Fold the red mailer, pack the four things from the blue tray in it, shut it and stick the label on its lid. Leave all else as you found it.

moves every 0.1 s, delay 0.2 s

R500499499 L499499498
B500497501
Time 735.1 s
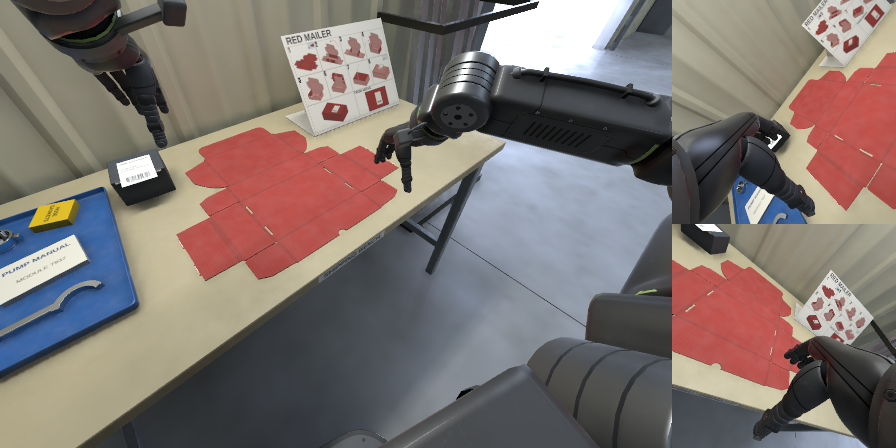C546 R525580357500600500459500591081t513490603i518589604m503590605r489590602l476588586e603543303 L440545336500600500541500409081t513510603i518411604m503410605r489410602l476412586e411499248 E476546

B500491504
B499482509
B499472513
L504499500 B499463516
B499456520
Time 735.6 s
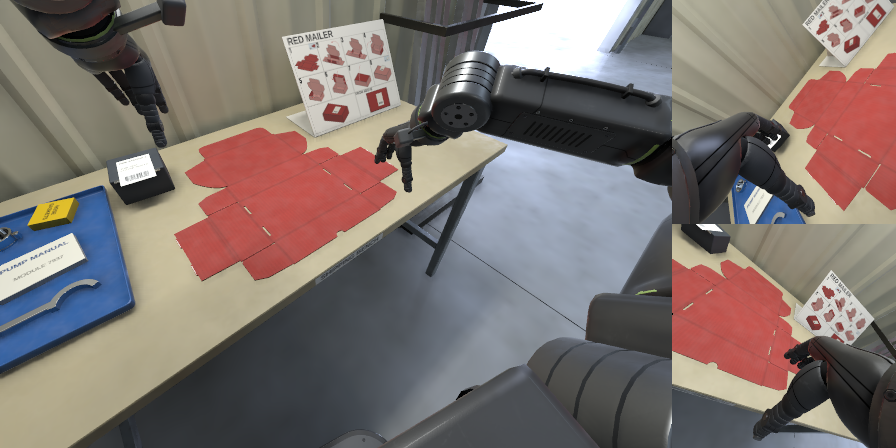C546 R525580357500600500459500591081t513490603i518589604m503590605r489590602l476588586e603543302 L440545336500600500541500409081t513510603i518411604m503410605r489410602l476412586e411499249 E476546

B499450523
R500500499 B499445525
L500500499 B499441527
B499438528
B499436528
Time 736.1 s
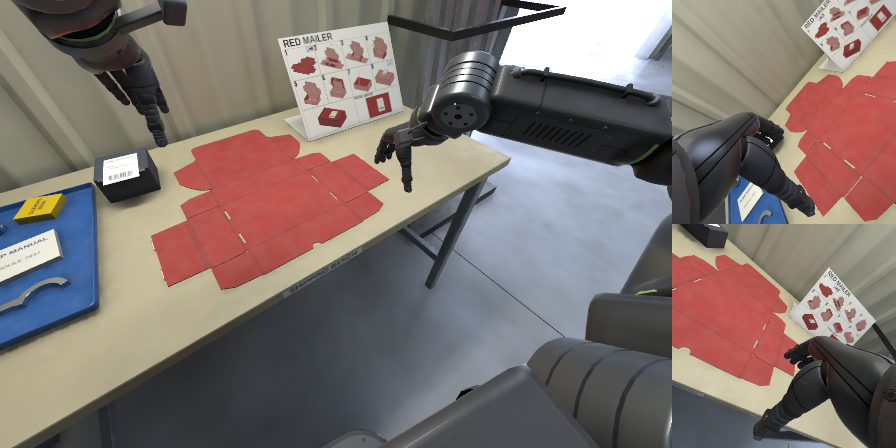C546 R525580357500600500459500591081t513490603i518589604m503590605r489590602l476588586e601543301 L440545336500600500541500409081t513510603i518411604m503410605r489410602l476412586e409499248 E476546

B499436529
B499438528
B499442526
B499447524
B499452522
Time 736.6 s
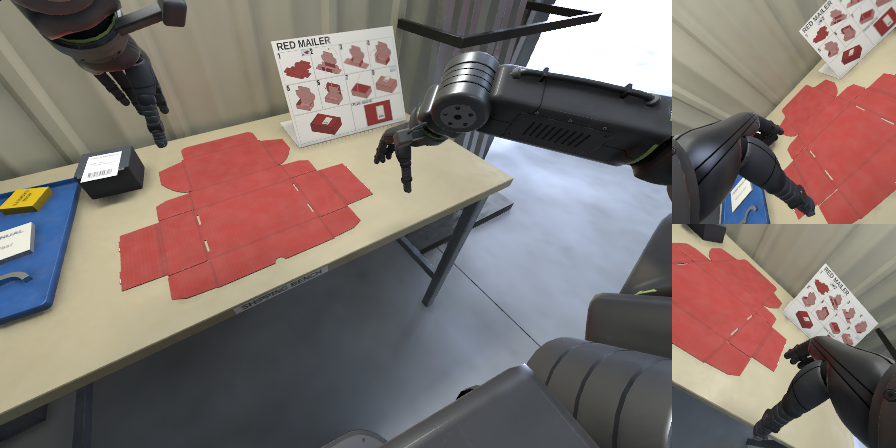C546 R525580357500600500459500591081t513490603i518589604m503590605r489590602l476588586e600543300 L439545336500600500541500409081t513510603i518411604m503410605r489410602l476412586e408499248 E476546

B499458519
B499466516
B499475512
B500484507
hold
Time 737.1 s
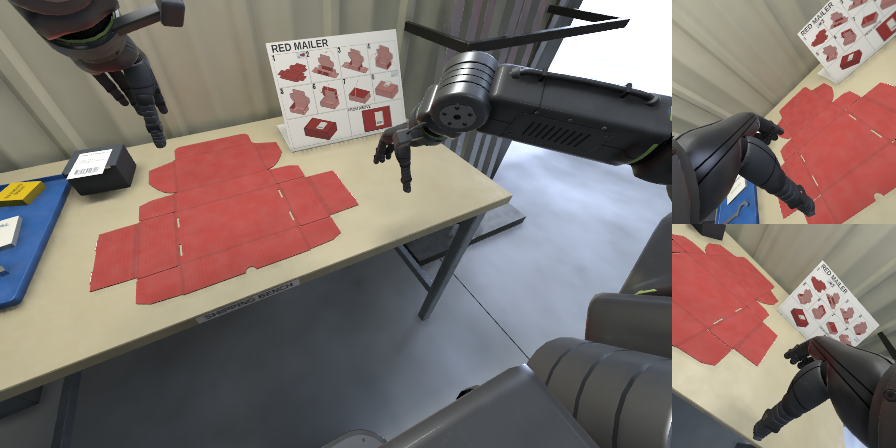C546 R524580356500600500458500591081t513490603i518589604m503590605r489590602l476588586e601543301 L439545336500600500541500409081t513510603i518411604m503410605r489410602l476412586e409499248 E476546

hold
hold
hold
hold
hold
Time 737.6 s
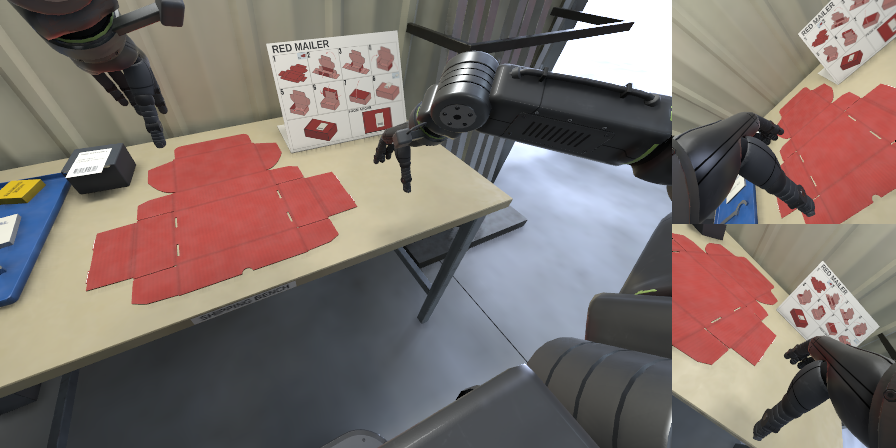C546 R525580356500600500458500591081t513490603i518589604m503590605r489590602l476588586e603543303 L439545336500600500541500409081t513510603i518411604m503410605r489410602l476412586e411499248 E476546

hold
hold
E501500
E517500
E544501
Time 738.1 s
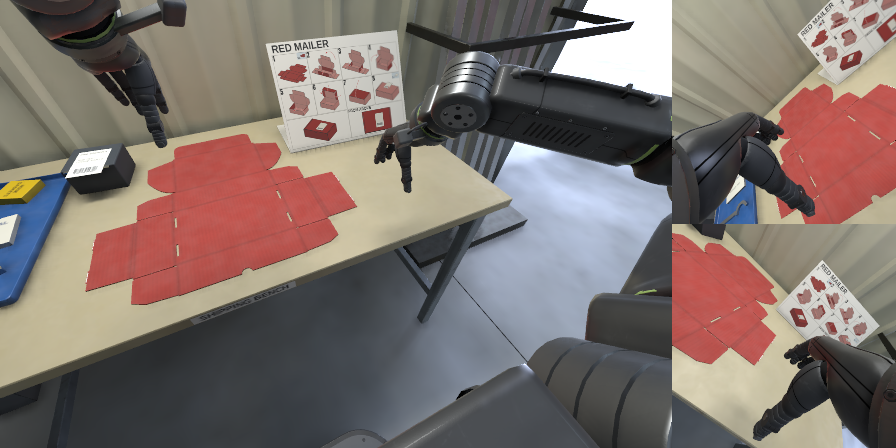C546 R525580357500600500459500591081t513490603i518589604m503590605r489590602l476588586e603543303 L440545336500600500541500409081t513510603i518411604m503410605r489410602l476412586e411499248 E476546

E572502
E586503
E577503
E550502
hold
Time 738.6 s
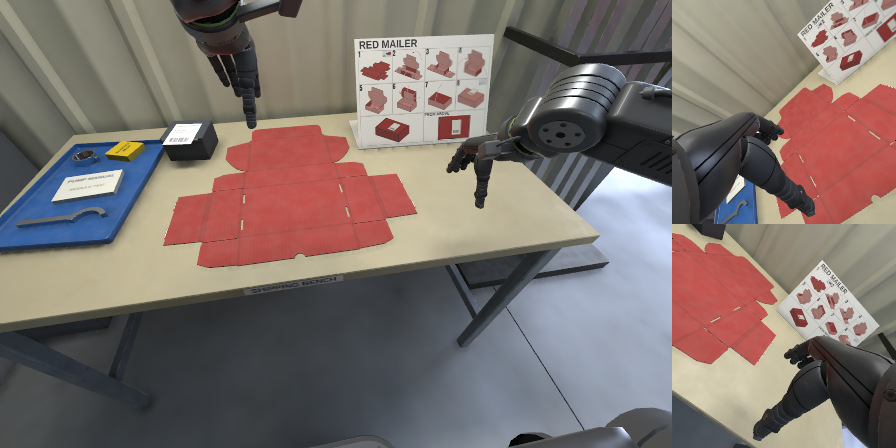C547 R561580343500600500487500599081t513490603i518589604m503590605r489590602l476588586e620543269 L474545349500600500513500401081t513510603i518411604m503410605r489410602l476412586e421499273 E493547

hold
hold
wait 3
Lt501500500
Lt517490502i501494498m500497500r500499500
Lt542465496i502486493m500488497r499493497l499498499
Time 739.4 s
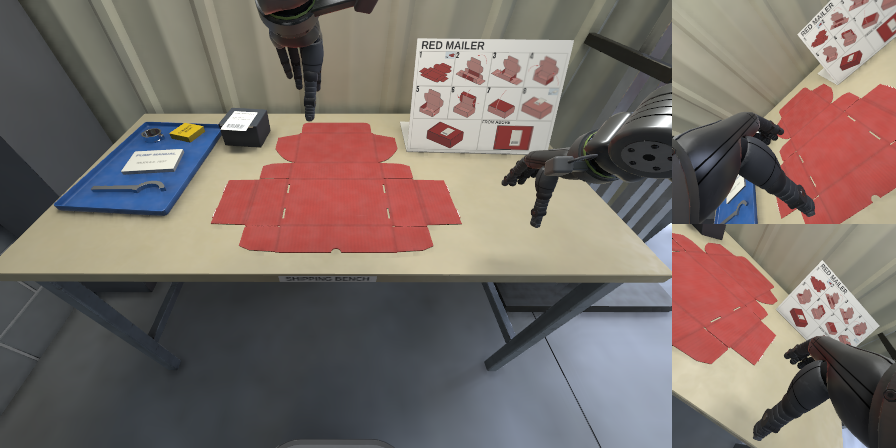C547 R575580335500600500500500600081t513490603i518589604m503590605r489590602l476588586e624543253 L489545351500600500500500400081t513510603i518411604m503410605r489410602l476412586e427499283 E500547

Lt549440481i504473482m500476492r498487494l496495497
Lt529425465i504475482m500469485r497475486l493490492
Lt496433462m500477487r497479487l492489490
Lt482458476r498484487l494490489
Li500497497m500493494
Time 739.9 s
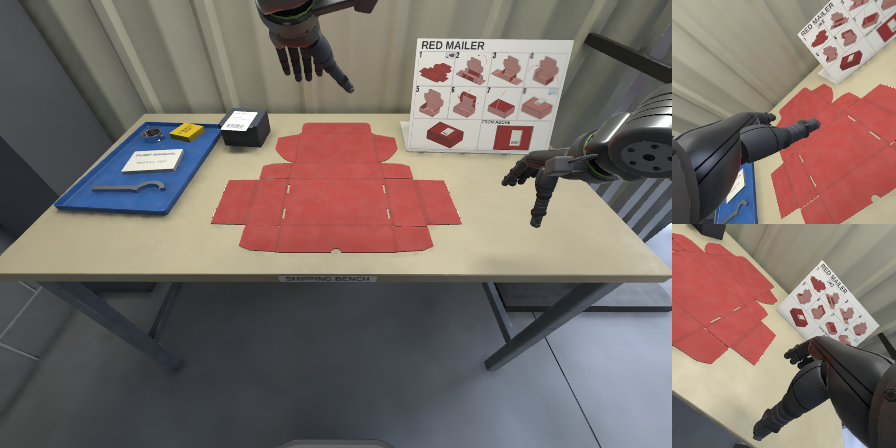C547 R575580335500600500500500600081t513490603i518589604m503590605r489590602l476588586e624543253 L489545351500600500500500400047t568443580i522385588m503381595r487389593l471406581e427499283 E500547

Lt491494497i500497497r499496495
hold
L500502499500501500500t498499499i500498497m501499498
L502508498499503500500i500498497m501498498e498508507
L504517497497506499500e494515513
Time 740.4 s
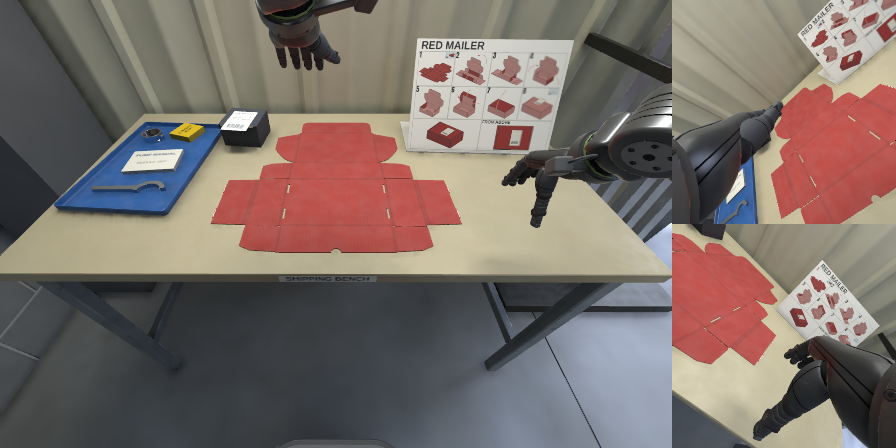C547 R575580335500600500500500600081t513490603i518589604m503590605r489590602l476588586e624543253 L489545351500600500500500400025t547413563i522381583m503371586r485379582l467399575e427499283 E500547

L505526496495509499500m500499498e489524519
L507534495495512498500m500499498e486532524
L508540492495514497500e482542526
L507544491495515495500m500499498e479550526
L504545490495516494500e476559524
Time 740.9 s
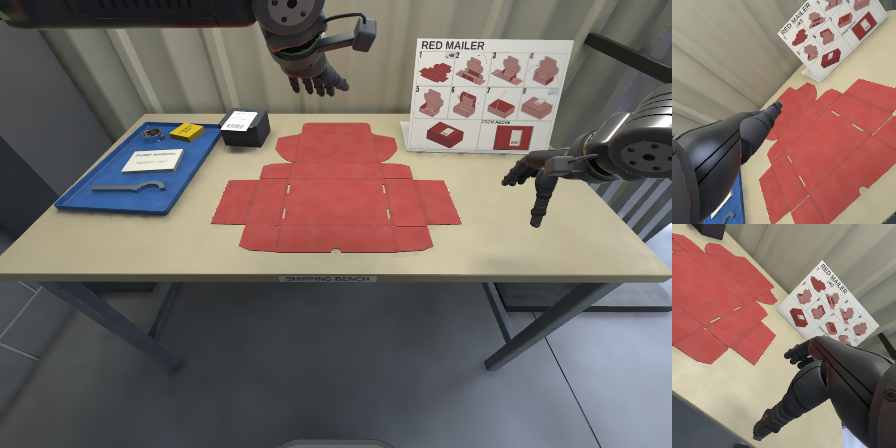C547 R575580335500600500500500600081t513490603i518589604m503590605r489590602l476588586e624543253 L492556350501600494487494401024t547413562i522381583m504372587r485379582l467399574e423507289 E500547

L500545490497515492500e472567520
L495544490499513491500e471573514
L489542492501511490500e471576506
L482540494503508491500e469576496
Re500499501 L475539495505505492500e469575487
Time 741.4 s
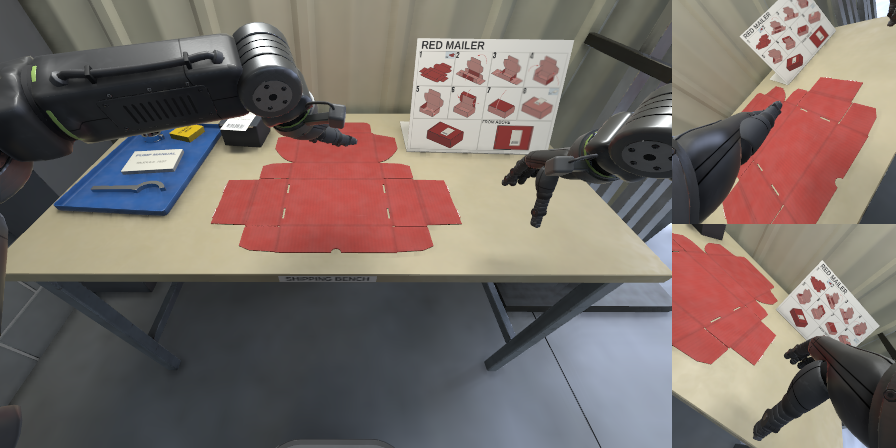C547 R575580334500600500500500600081t513490603i518589604m503590605r489590602l476588586e624543253 L493576345509599489464493407023t547413562i522381583m504373589r485379582l467398574e412533298 E500547

L467537496506501493500e471572478
L461536497507499496500e471566470
L456534496508496499500e473556465
L453532495508495502500e474547461
L452528494508494504500l500499498e478538461
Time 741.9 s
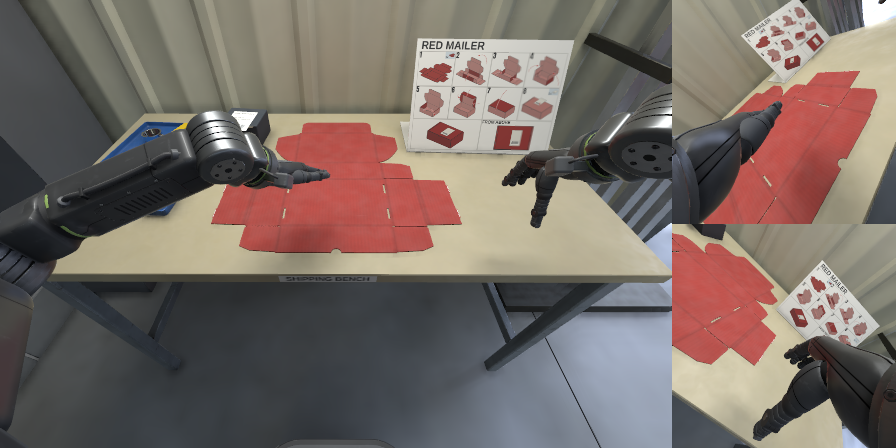C547 R575580334500600500500500600081t513490603i518589604m503590605r489590602l476588586e624543253 L481593344519598497459505409024t547413562i522381583m504373589r485379582l467398573e398567292 E500547

L454524493508494506500e480529462
L458520492507494507500i500498498e484521466
L464516492506495507500i501498497e487515471
L471512492504496507500e490510477
L479508494503497505500i500498497e494507484
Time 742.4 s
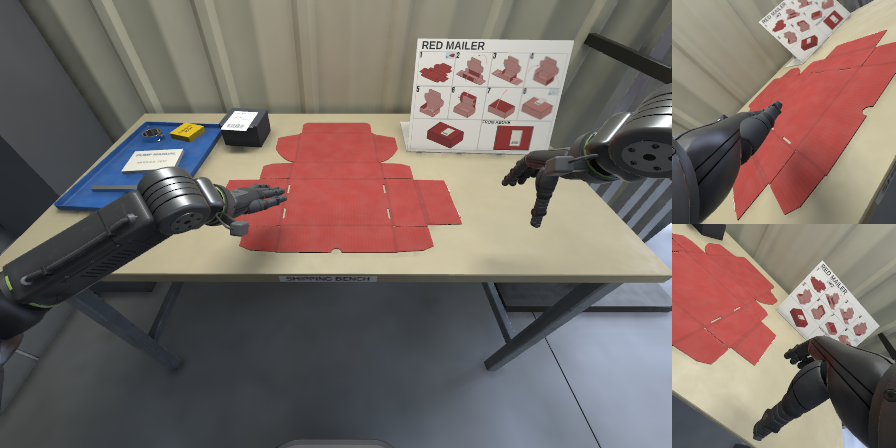C547 R575580335500600500500500600081t513490603i518589604m503590605r489590602l476588586e624543253 L460605342512599511467514407024t547413562i522380582m504373589r485379582l467399574e388583274 E500547

L487504496502498504500i500498498e497504491
hold
L499500499500500501500
Li500499498
hold
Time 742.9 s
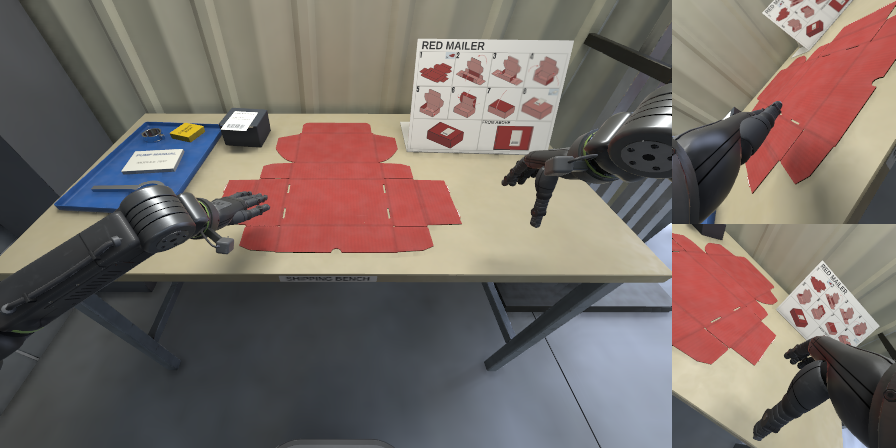C547 R575580335500600500500500600081t513490603i518589604m503590605r489590602l476588586e624543253 L452608340505599515469516406025t547413562i522379581m504373589r485379582l467399574e385586267 E500547

Li500501500
Li500501501
hold
L500499498
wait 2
L499499499
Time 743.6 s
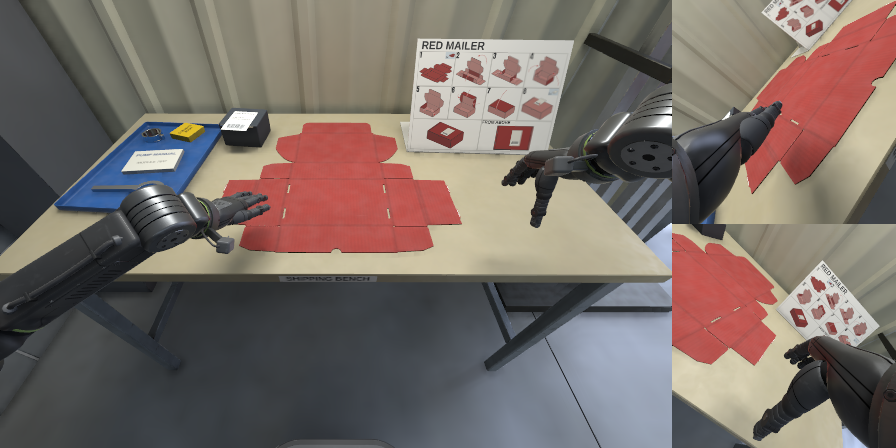C547 R575580335500600500500500600081t513490603i518589604m503590605r489590602l476588586e624543253 L452608340505599515469515406024t547413562i522379581m504373588r485379582l467398573e385586267 E500547

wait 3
Rt504502501i500502499 Ll500500499
Rt528520501i501511495m500507499r500503499
Rt548546491i503519490m500518495r499510496l498503498 Ll499499498
Rt545568474i504528480m500527490r497520490l495506496 Ll499498497
Rt514575461m500526487r497523486l492511491
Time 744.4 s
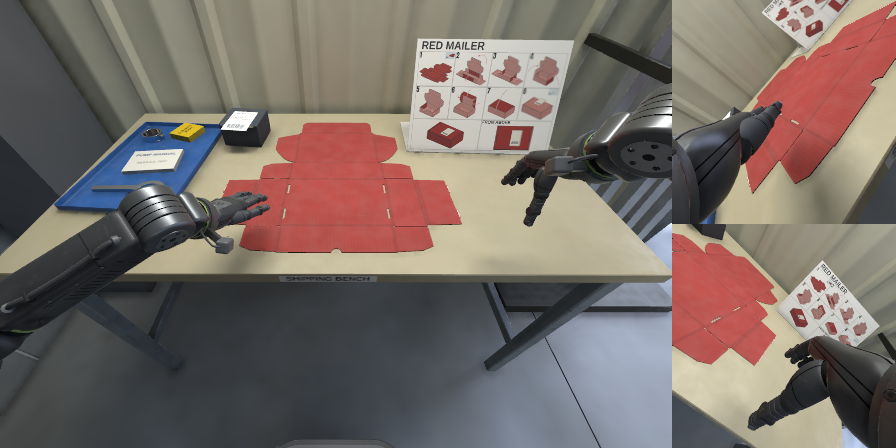C547 R575580335500600500500500600081t529499605i518594602m503594605r489592602l476588586e624543253 L452608340505599515469515406024t547413562i522379581m504373588r485379582l467399575e385586267 E500547

Rt488557467i502512489m500520486r497517488l492513488
Rt480531482i501505494r498512489l495508492
Rm501506494l498504495
Rt493504498i501503496r500504496l499502498
Rr500502498l499502497
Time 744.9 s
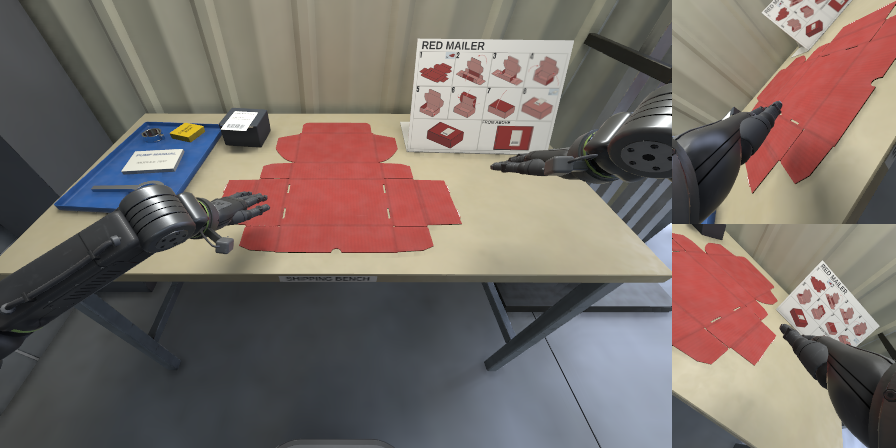C547 R575580335500600500500500600024t551585564i522617586m503626588r485619585l467601575e624543253 L452608340505599515469515406024t547413562i522379581m504373588r485379582l467399574e385586267 E500547

R498500500500499499500m500501499
R496502501501498498500
R492505503501496497500e498503509
R488508504501494496500e497506513
R483510506501492495500e496508517 Lm500498497
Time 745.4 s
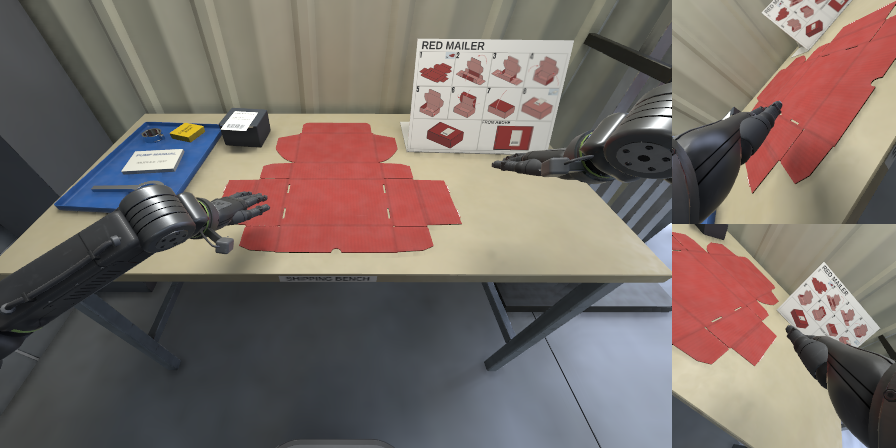C547 R575580335502600500498500600023t546587562i522617585m504629586r485622582l466603572e624543254 L452608340505599515469515406025t547413562i522379581m504373588r485379582l467398574e384586267 E500547

R479512507502491495500e495511519
R475515507503490496500e494516521
R472518506503489497500e493521522
R470520505503488498500e492525522
R468522504504489500500i500503497e491530520 Le501502501
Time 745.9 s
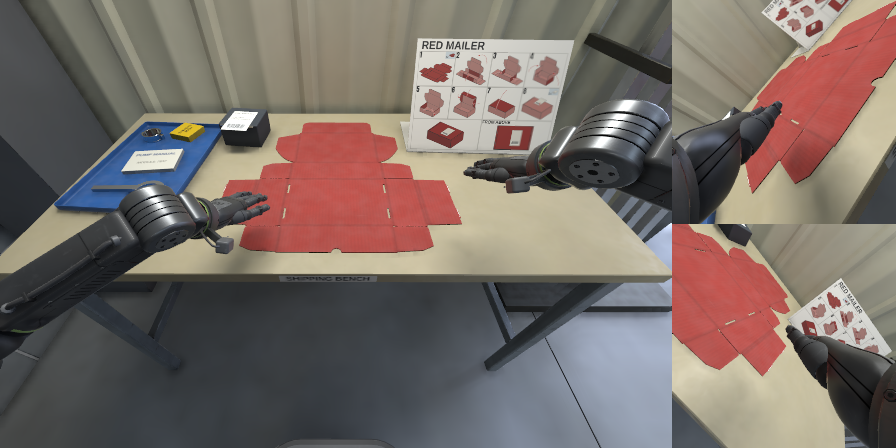C547 R566586338509600503484498599024t546587562i522618585m504629585r485622582l466603571e622547262 L452608340505599515469515406024t547413562i522379581m504373588r485379582l467398573e385586267 E500547

R469522503504490502500e491535516
R471522502504491503500e491540512
R475522500503493504500i500502497e491542508
R479521499503495505500i500502497e491542503 Ll500500499
R484520498503498506500e492541498
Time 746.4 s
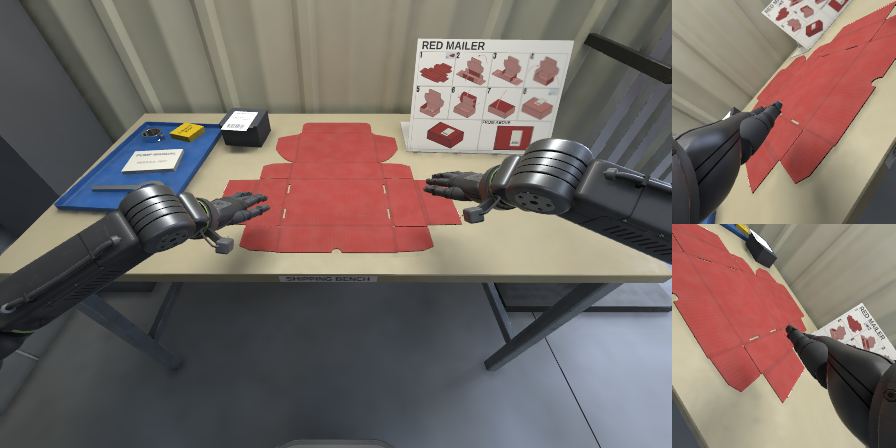C547 R552596341507599510468493595025t546587562i522620582m504629585r485622582l466603571e618561270 L452608340505599515469515406024t547413562i522379581m504373588r485379582l467398573e385586267 E500547

R490518497503500506500i500502498e493538493
R495517497502501505500e493535491 Ll500500499
R498514497502502504500e494530490
R500512497501502503500i500502498e495524491 Ll500499499
R501509497501502502500e496517493
